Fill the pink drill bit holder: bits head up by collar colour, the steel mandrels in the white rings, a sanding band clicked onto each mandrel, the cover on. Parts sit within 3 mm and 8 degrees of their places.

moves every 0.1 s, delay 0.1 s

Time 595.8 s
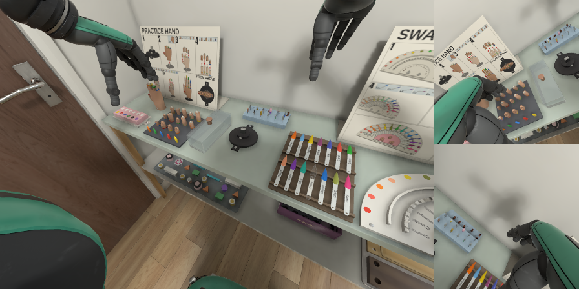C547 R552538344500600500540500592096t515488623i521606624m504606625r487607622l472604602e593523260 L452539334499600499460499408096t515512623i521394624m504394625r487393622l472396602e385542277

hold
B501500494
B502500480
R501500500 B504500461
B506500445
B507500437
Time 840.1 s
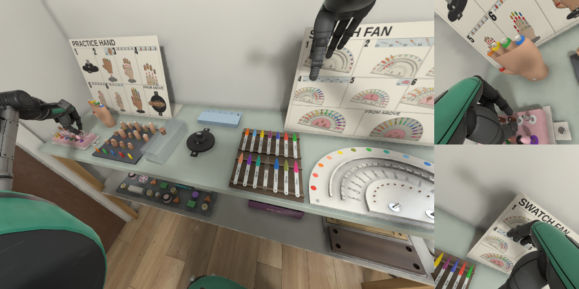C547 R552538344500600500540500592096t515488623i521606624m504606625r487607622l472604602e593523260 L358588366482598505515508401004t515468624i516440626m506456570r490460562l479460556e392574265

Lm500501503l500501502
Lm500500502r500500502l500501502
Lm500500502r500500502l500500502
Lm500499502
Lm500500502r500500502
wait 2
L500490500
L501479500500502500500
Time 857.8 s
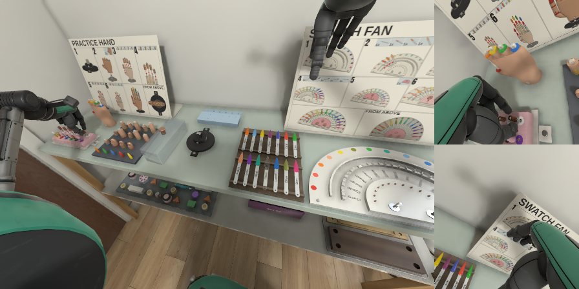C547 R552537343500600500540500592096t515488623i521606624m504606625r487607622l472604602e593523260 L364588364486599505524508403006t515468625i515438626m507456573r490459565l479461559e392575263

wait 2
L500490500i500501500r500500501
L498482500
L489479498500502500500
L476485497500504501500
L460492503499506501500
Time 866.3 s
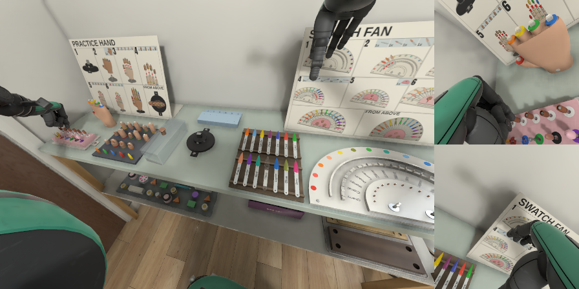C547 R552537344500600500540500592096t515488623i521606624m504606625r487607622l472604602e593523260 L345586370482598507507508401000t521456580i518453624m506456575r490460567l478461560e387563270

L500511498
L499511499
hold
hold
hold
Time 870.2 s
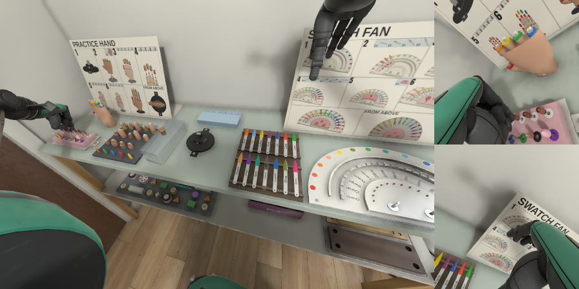C547 R552537344500600500540500592096t515488623i521606624m504606625r487607622l472604602e592523261 L351587368481598509507510401000t521456580i517453624m506456575r490460567l478461560e388569266

Li500498501
Li500501500
Li500501500
L498512499
L498505499
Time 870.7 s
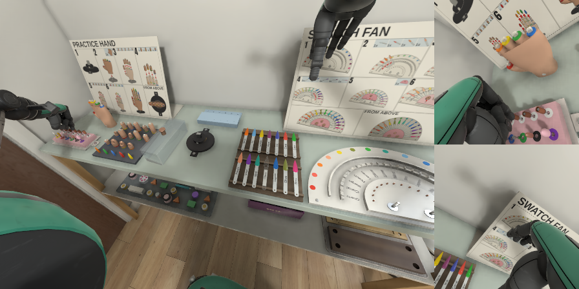C547 R552537344500600500540500592096t515488623i521606624m504606625r487607622l472604602e592523261 L351587367481598508507510401000t521456580i517451625m506456575r490460567l478461560e388569266

L499500499
L499495499
L504493499i500501500
L511493498
L516497498
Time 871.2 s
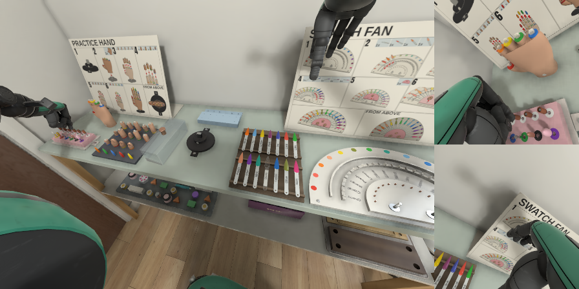C547 R552537343500600500540500592096t515488623i521606624m504606625r487607622l472604602e593523260 L353585366482598506507508401000t521456580i517453624m506456575r490460567l478461560e389568266

L515501499
L511505499
L505506500
L502506500
L500507499
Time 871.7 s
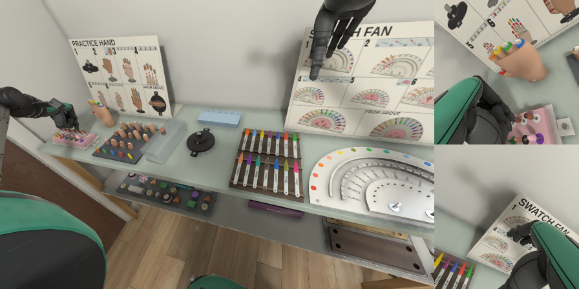C547 R552537344500600500540500592096t515488623i521606624m504606625r487607622l472604602e593523260 L358586366482598507507508401000t521456580i517453624m506456575r490460567l478461560e389571264

L500509499
L499512498
L499514499
hold
Li500499500
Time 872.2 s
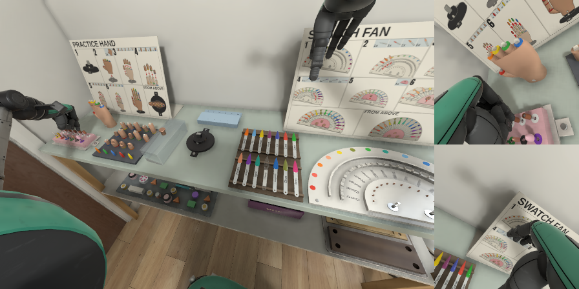C547 R552538344500600500540500592096t515488623i521606624m504606625r487607622l472604602e592523261 L357587367482598508507510401000t521456580i517453624m506456575r490460567l478461560e389572265

hold
hold
L499507498i499497501
L499502498i499496502e497497498
L499498499
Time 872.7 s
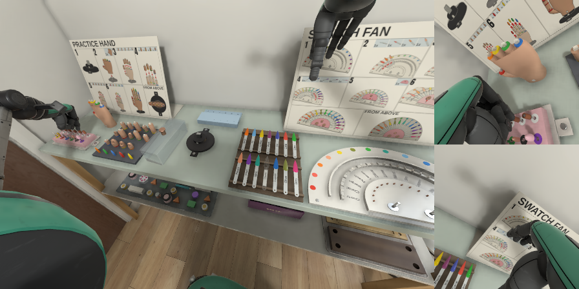C547 R552537344500600500540500592096t515488623i521606624m504606625r487607622l472604602e593523260 L358587366482598507507508401000t521456580i517450625m506456575r490460567l478461560e389571264

L500494500i500499500
L507493498i500503499
L514494496
L516499496i500499500
L513502497i500499500
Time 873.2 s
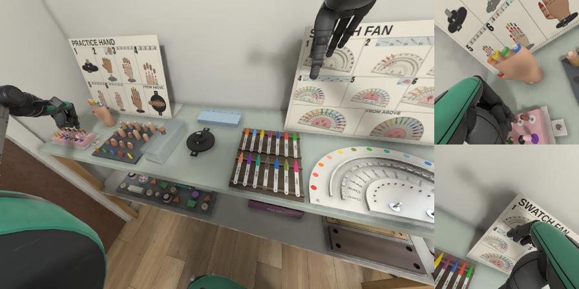C547 R552537343500600500540500592096t515488623i521606624m504606625r487607622l472604602e593523260 L362584365482598507507508401000t521456580i517453624m506456575r490460567l478461560e389571263

L508505498
L503506499
L500508499i500498501
L500508499
L500511498
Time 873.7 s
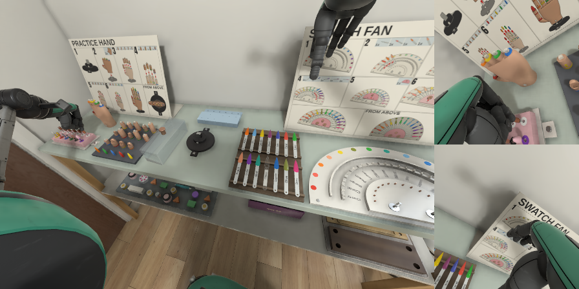C547 R552537343500600500540500592096t515488623i521606624m504606625r487607622l472604602e592523261 L364586364482598507507509401000t521456580i518454624m506456575r490460567l478461560e390573262

L499514498i499498501
L498515499
hold
Li499497501
hold
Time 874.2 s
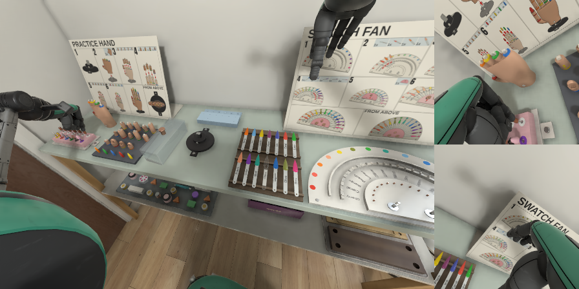C547 R552537344500600500540500592096t515488623i521606624m504606625r487607622l472604602e592523261 L364587365482598508507510401000t521456580i517453624m506456575r490460567l478461560e390574262

hold
hold
hold
hold
L497508499
L497503498
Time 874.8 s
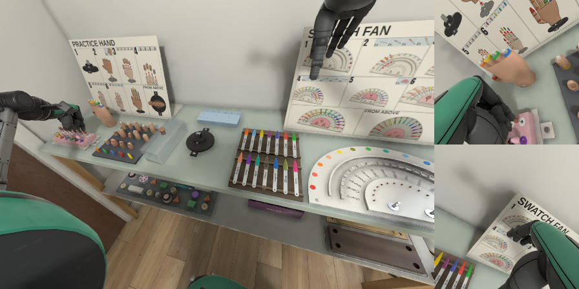C547 R552537344500600500540500592096t515488623i521606624m504606625r487607622l472604602e592523261 L364586365482598508506510401000t521456580i517452625m506456575r490460567l478461560e390574262

L497499499
L498494499
L499485498
L502476495i500501500
L509473484
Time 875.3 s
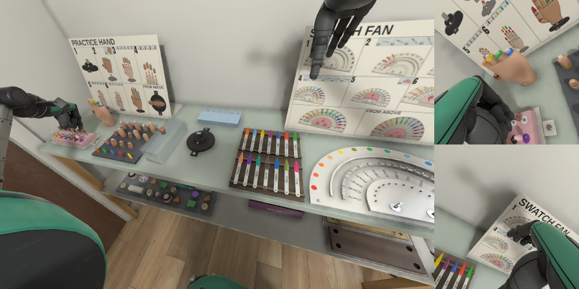C547 R552537343500600500540500592096t515488623i521606624m504606625r487607622l472604602e593523260 L364583363482598506507508401000t521456580i517450625m506456575r490460567l478461560e389572262

L515474472
L516481470
L513488475
L507495486
hold
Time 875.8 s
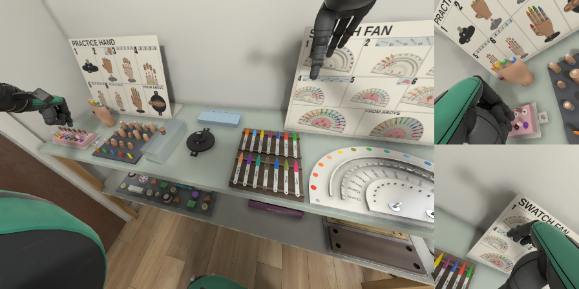C547 R552537343500600500540500592096t515488623i521606624m504606625r487607622l472604602e593523260 L370573352482598507507508401000t521456580i517452625m506456575r490460567l478461560e390575257

hold
hold
Lt500500502i500497501
Lt499501515i498483504
Lt497517537i497465504
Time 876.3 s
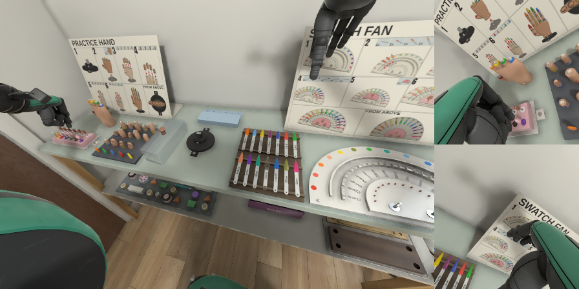C547 R552537343500600500540500592096t515488623i521606624m504606625r487607622l472604602e593523260 L371573351482598506507508401000t521456584i517447626m506456575r490460567l478461560e390575257

Lt495545541i498455500l501500500
Lt496552527i500460496
Li501475495
Lt499519498
hold
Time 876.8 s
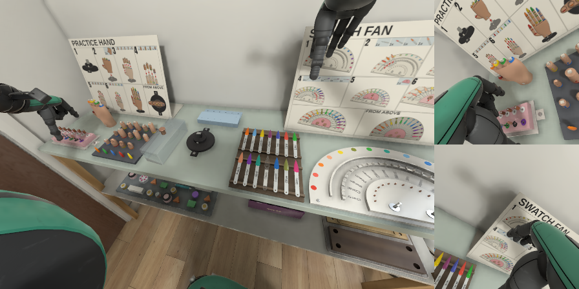C547 R552537343500600500540500592096t515488623i521606624m504606625r487607622l472604602e593523260 L371573351482598506507508401067t516509624i515396624m506456575r490460567l478461560e390575257

hold
L501491500
L501482500t500493501i500503501
L506479499500503500500t500487501i500508501
L512483499500507500500t500485501i500512501
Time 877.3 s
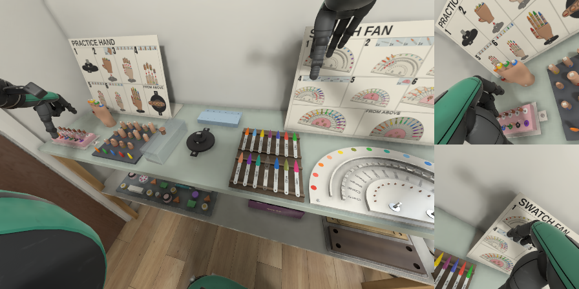C547 R552537343500600500540500592096t515488623i521606624m504606625r487607622l472604602e593523260 L371568351482598506506508400062t515505624i515399625m506456575r490460566l478461560e389573259

L520489499500512500500t500487500i500511500
L527494499500517500500t500488500
L530498499500520500500t500486500i500507499e500500498
L530499499500520500500t500485500i500511500
L528500498500520501500t500488500i500512500
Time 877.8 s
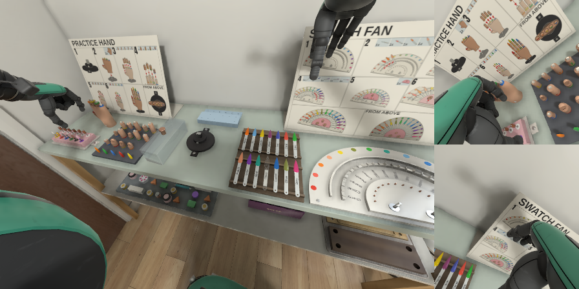C547 R552537344500600500540500592096t515488623i521606624m504606625r487607622l472604602e593523260 L384565351484598511478508403033t515484624i515415625m506456575r490460566l478461560e389572259

L527500498500520500500i500512500
L525501499499520500500t500499500i500511500
L524500499499520500500t500499500i500505500
L524500499500520500500t500502500i500501500
L524500499500520500500t500497499i500503499m500500498r500500498l501500498
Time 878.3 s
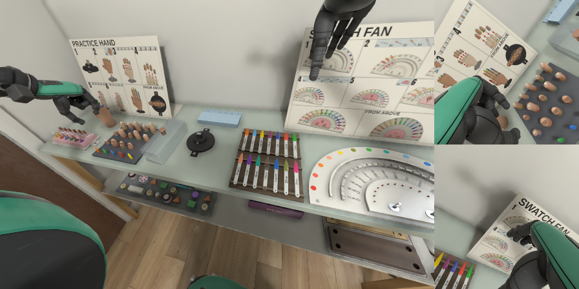C547 R552538344500600500540500592096t515488623i521606624m504606625r487607622l472604602e593523260 L397565351488598516446506416020t515478624i516428625m506457574r490460566l478461560e389572261

L523501499500520500500t500499500i499502500m500500499r500500499l501500500
L523501499499520500500t500497500i500503500l500500499
L523500499499520500500t500498500i500502500m500500498r500499498l500499498
L523500499500520500500t500501500i500501500m500500501r500500501l500500501
L523501499500519500500t500501500l501500501
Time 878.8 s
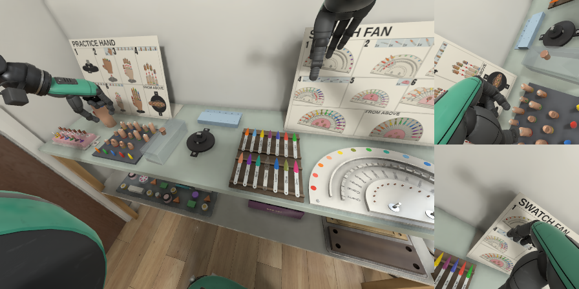C547 R552538344500600500540500592096t515488623i521606624m504606625r487607622l472604602e593523260 L409566351493598518420505440016t515475624i516431625m506457572r490460564l478461558e389570265

L523500499500520500500i500499500
L523500499499520500500
L522500499499520500500
L523500499500520500500
L524500499500520500500i499500500
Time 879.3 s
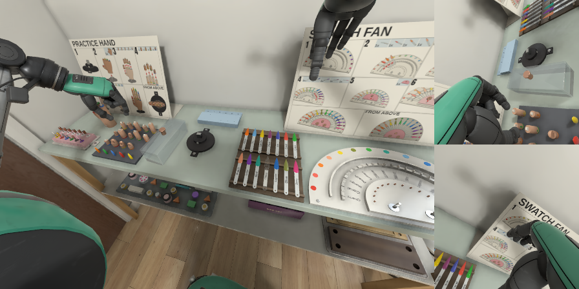C547 R552538344500600500540500592096t515488623i521606624m504606625r487607622l472604602e593523260 L421566351499598519404504471018t515476624i516430625m506457574r490460566l479461560e388565270

L524501500500520500500
L525501500500520500500e497481510
L525501500500519500500
L526502499500519500500
L527503499500520500500
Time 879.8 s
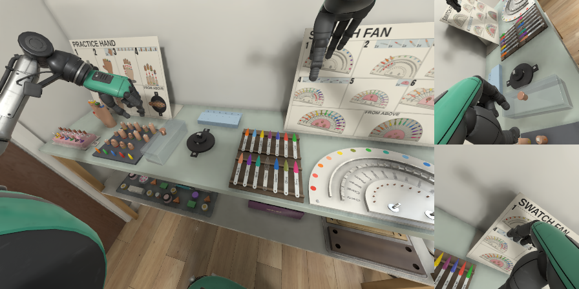C547 R552538344500600500540500592096t515488623i521606624m504606625r487607622l472604602e593523260 L434567351504598518400503505018t515476624i515430625m506457574r490460566l479461560e387556275

L528504499500520500500
L523505500500516500500
L519506500500513500500e496457504
L515506499500511499500e497434501
L513509499500509500500e504425502
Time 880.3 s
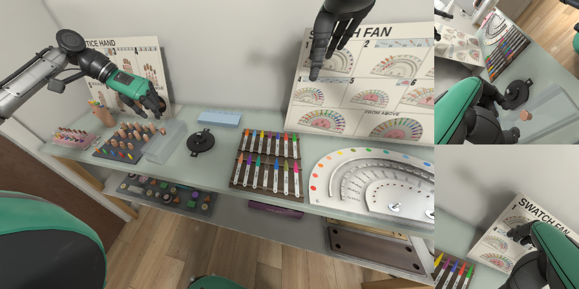C547 R552538344500600500540500592096t515488623i521606624m504606625r487607622l472604602e593523260 L445570350508598515405503532018t515476624i515430625m506457574r490460566l479461560e386534279

L509514501500507500500e508452504
L507516501e506483505
L502511501500502499500e501500501
hold
hold
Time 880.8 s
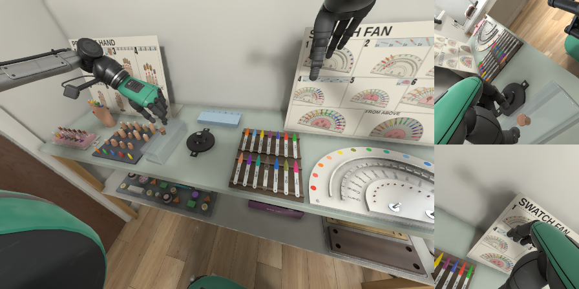C547 R552538344500600500540500592096t515488623i521606624m504606625r487607622l472604602e593523260 L447575350510598515407503538018t515476624i515430625m506457574r490460566l479461560e388521280

hold
hold
hold
L501503499500499500500
L501507499
L501511499500498500500
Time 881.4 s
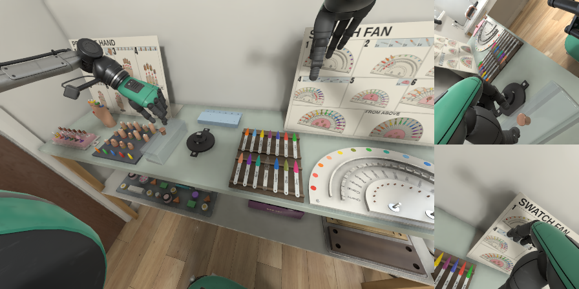C547 R552538344500600500540500592096t515488623i521606624m504606625r487607622l472604602e593523260 L447576350510598515407503537018t515476624i515430625m506457574r490460566l479461560e388522280

L501513499500498500500
L501514499
L500514500
L500511500
L500508500
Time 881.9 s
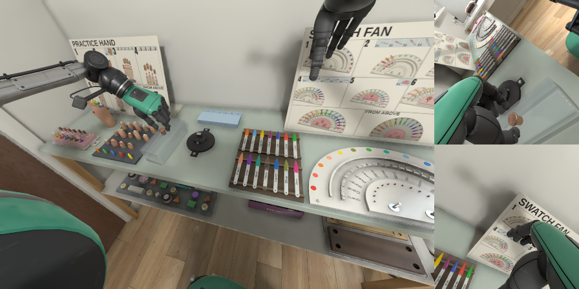C547 R552538344500600500540500592096t515488623i521606624m504606625r487607622l472604602e593523260 L448583350509598515407503535018t515476624i515430625m506457574r490460566l479461560e387525281

hold
L500501500
hold
Lt500496500i500505500
hold
Lt500496500i500505500
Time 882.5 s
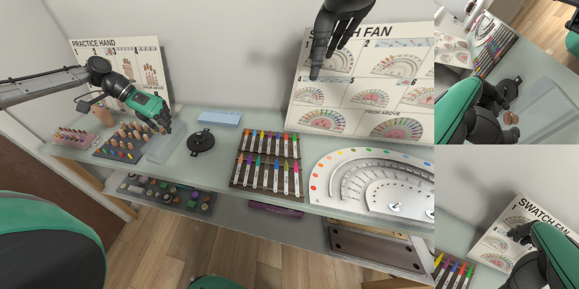C547 R552538344500600500540500592096t515488623i521606624m504606625r487607622l472604602e593523260 L448584350509598515407503535015t515474624i515432625m506457574r490460566l479461560e387525281

Lt500496500i500505500
Lt500496500i501505500
Lt500496500i501505500
Lt500496500i501505500
Lt500499500i500502500
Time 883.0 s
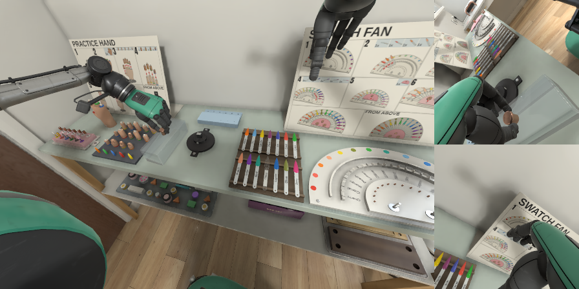C547 R552538344500600500540500592096t515488623i521606624m504606625r487607622l472604602e593523260 L448584350509598515407503535007t515470624i516438626m506457574r490460566l479461560e387525281

Lt500495498i500506498m500500499r500500499l500500499
Lt501491497i501510496m500500497r500500497l500500497
Lt501489497i502511496
Lt501489497m500500497r500500497
Li501509497m500500497r500500497l501499497
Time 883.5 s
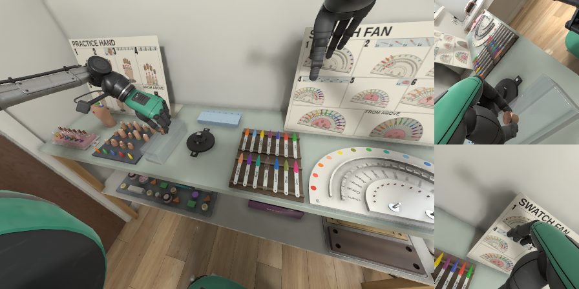C547 R552538344500600500540500592096t515488623i521606624m504606625r487607622l472604602e593523260 L448584350509598515407503535005t516468624i516441625m506456571r490460563l479461557e387525281

Lm500500497
Lm500500497r500500497
Lm500500497r500499497l500500498
hold
Lm500500497r500499497l500500498
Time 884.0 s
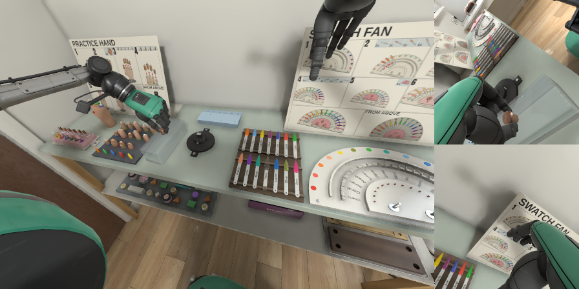C547 R552538344500600500540500592096t515488623i521606624m504606625r487607622l472604602e593523260 L448584350509598515407503535005t516468624i516441625m506456567r490459559l479460553e387525281

hold
Lm500500497r500499498l500499498
L499499499
hold
Lm500499499r499498499l500499500
L500498500
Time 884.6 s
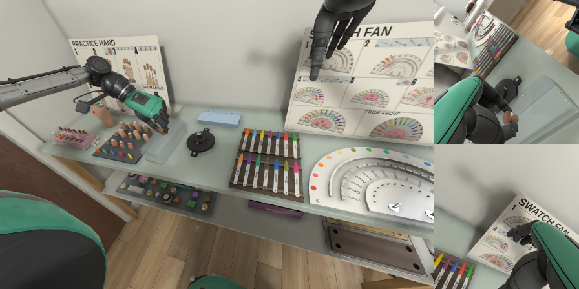C547 R552538344500600500540500592096t515488623i521606624m504606625r487607622l472604602e593523260 L447584350509598515407503535005t516468624i516441625m506456563r490458556l478459551e387526280

L500492500
L500483500500499500500e500493498
L498470499501496500500e497488491
L493461498501491500500e496478485
L481459496501486499500e495466475
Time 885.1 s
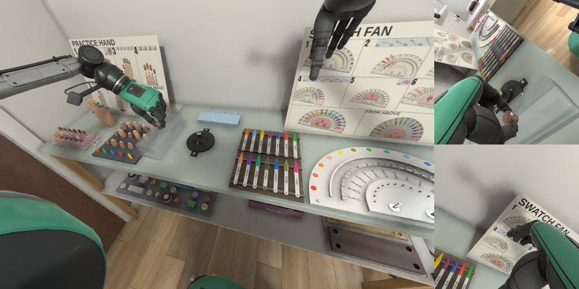C547 R552538343500600500540500592096t515488623i521606624m504606625r487607622l472604602e593523260 L446574350508598516405503530005t516468624i516441625m506455563r489457556l478458551e386521277

L467465494501483499500e494463466
L457475493501480499500e492474461
L454485493501480500500e490489461
L453493494501480500500e491497463
L454496494501480500500e492499465
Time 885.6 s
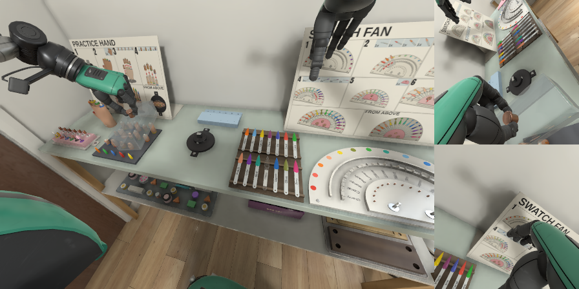C547 R552537344500600500540500592096t515488623i521606624m504606625r487607622l472604602e593523260 L427562347504598521400504498005t516468624i516441625m506455563r489457556l478458551e383510259

L456498493501479500500e495498469
L457498494501479500500e496500470
L458499496501480500500e498499474
L458499498502480500500e498500477
L458498500502480500500e498502480
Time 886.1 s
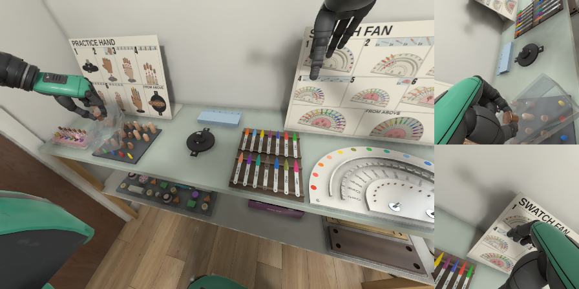C547 R552537344500600500540500592096t515488623i521606624m504606625r487607622l472604602e593523260 L405562345497597523407506463005t516468624i516441625m506455563r489457556l478458551e381510245

L458499501501480500500
L458499503501480500500
L458499506501479500500
L458499509502479500500
L458499511502479500500
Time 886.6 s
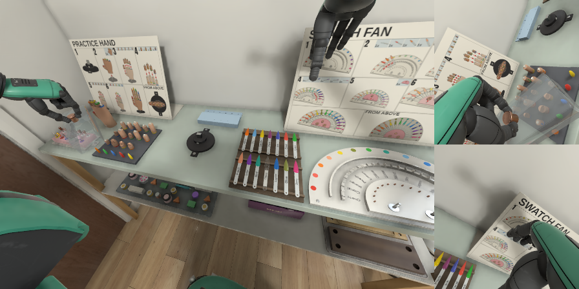C547 R552538344500600500540500592096t515488623i521606624m504606625r487607622l472604602e593523260 L383562347490597522426507433005t516468624i516441625m506455563r489457556l478458551e381510240

L458500515502480500500e502495508
L458500519502480500500e502495514
L458501523502480500500e501498519
L457502525502480500500e501501523
L457505525502481500500
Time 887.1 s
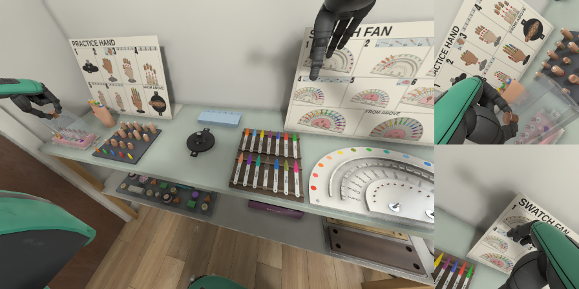C547 R552537344500600500540500592096t515488623i521606624m504606625r487607622l472604602e593523260 L361563356483597520454510412005t516468624i516441625m506455563r489457556l478458551e381509248

L460508523501483500500
L471513518501488500500
L483519511501494501500
L493521505501498501500
L498519501
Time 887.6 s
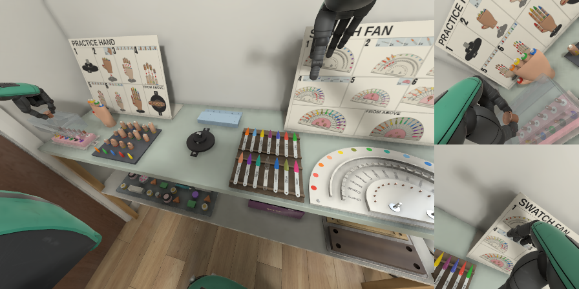C547 R552537343500600500540500592096t515488623i521606624m504606625r487607622l472604602e593523260 L348570363480596517470511405005t516468624i516441625m506455563r489457556l478458551e381514257

L500511500
hold
hold
hold
L501500499501500501500
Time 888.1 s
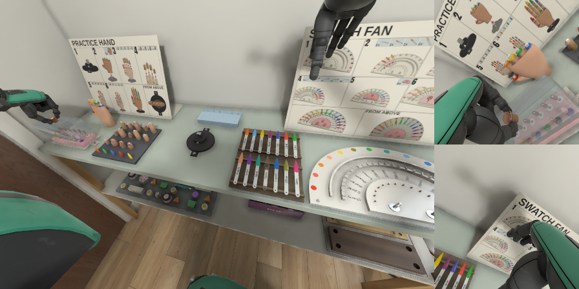C547 R552537343500600500540500592096t515488623i521606624m504606625r487607622l472604602e593523260 L348573363480596518470511405005t516468624i516441625m506455563r489457556l478458551e381515257

L501503498501500502500
L502505497502500503500
L501505497
L501504498501500501500
L500505499
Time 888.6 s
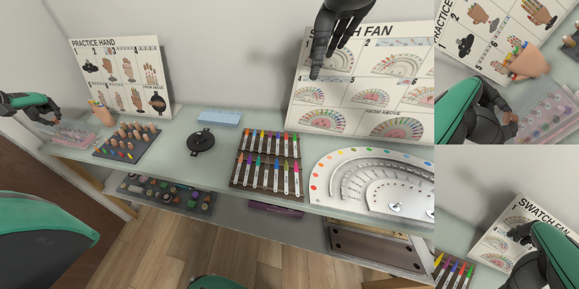C547 R552537343500600500540500592096t515488623i521606624m504606625r487607622l472604602e593523260 L348575362476595520470512405005t516468624i516441625m506455563r489457556l478458551e380514255

L500505499
L500504500
L500502502t500490497
L500501504499500500500
L500501505497500501500
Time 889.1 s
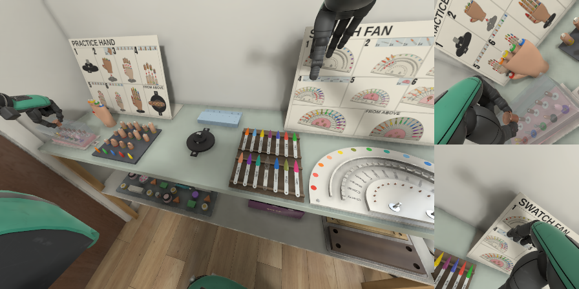C547 R552537343500600500540500592096t515488623i521606624m504606625r487607622l472604602e593523260 L348577363477595520470512405005t515468624i516441625m506455563r489457556l478458551e380515256

L500502505496499502500
L501503504495499502500
L500504503495500501500
L499505502496500499500
L498505501498500497500
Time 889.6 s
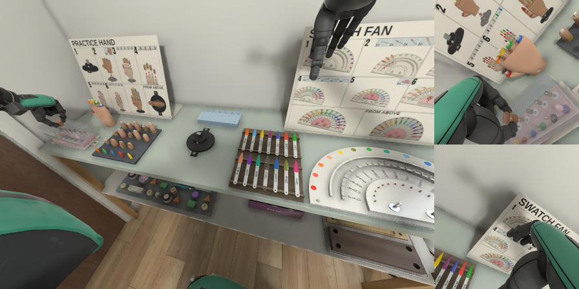C547 R552537343500600500540500592096t515488623i521606624m504606625r487607622l472604602e593523260 L348579365475596512470504405005t515468624i516441625m506455563r489457556l478458551e381516261

L498505501499500497500
L498505501499500497500
L499504500499500498500
L500504500
L500504499
